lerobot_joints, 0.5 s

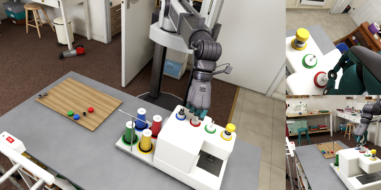R joints -36 95 167 -6 -67 10, 638 425 273, -13 -8 -99, 89 43 -15, 2, tips 18 31 105, 18 63 105, 7 33 71, -8 29 65, -17 31 58. Torso joints 694. Base. Camera 1201 523 798, -65 -39 -65, -56 82 6
{"j1.pos": -35.8, "j2.pos": 94.8, "j3.pos": 166.7, "j4.pos": -5.7, "j5.pos": -67.0, "j6.pos": 10.5, "grip.pos": 2, "thumb_x.pos": 18.3, "thumb_y.pos": 31.1, "thumb_z.pos": 104.5, "index_x.pos": 18.1, "index_y.pos": 63.1, "index_z.pos": 104.8, "middle_x.pos": 6.9, "middle_y.pos": 32.5, "middle_z.pos": 71.2, "ring_x.pos": -7.6, "ring_y.pos": 29.3, "ring_z.pos": 65.2, "little_x.pos": -16.9, "little_y.pos": 30.9, "little_z.pos": 58.0, "t1.pos": 694.3, "forward.pos": 0.0, "left.pos": 0.0, "turn_left.pos": 0.0}

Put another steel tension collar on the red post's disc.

{"j1.pos": -35.7, "j2.pos": 94.3, "j3.pos": 164.3, "j4.pos": -5.6, "j5.pos": -66.5, "j6.pos": 10.4, "grip.pos": 0, "thumb_x.pos": 17.1, "thumb_y.pos": 33.2, "thumb_z.pos": 102.4, "index_x.pos": 18.9, "index_y.pos": 58.6, "index_z.pos": 102.5, "middle_x.pos": 6.8, "middle_y.pos": 32.5, "middle_z.pos": 71.0, "ring_x.pos": -7.9, "ring_y.pos": 29.6, "ring_z.pos": 63.8, "little_x.pos": -16.2, "little_y.pos": 31.4, "little_z.pos": 59.4, "t1.pos": 694.3, "forward.pos": 0.0, "left.pos": 0.0, "turn_left.pos": 0.0}
